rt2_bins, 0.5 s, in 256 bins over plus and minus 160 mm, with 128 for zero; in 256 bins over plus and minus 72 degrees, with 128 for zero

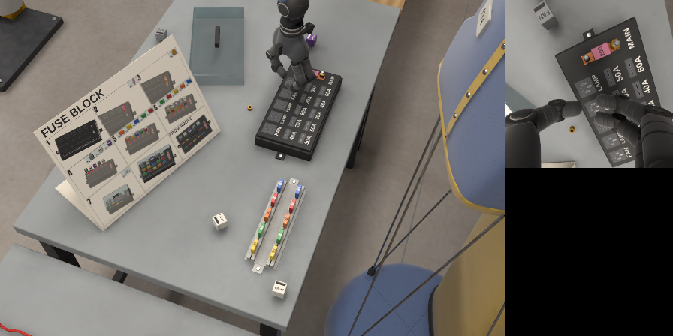R 477 -407 77, 0 0 -100, -73 68 0, 19, tips 0 -22 159, 15 20 160, -15 20 160. Base. Camera 462 738 1251, 6 -58 -81, -99 -10 0

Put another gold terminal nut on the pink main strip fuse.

0 174 148 121 128 128 39 223 128 128 128 128 128 128 128 128 128 128 128 128
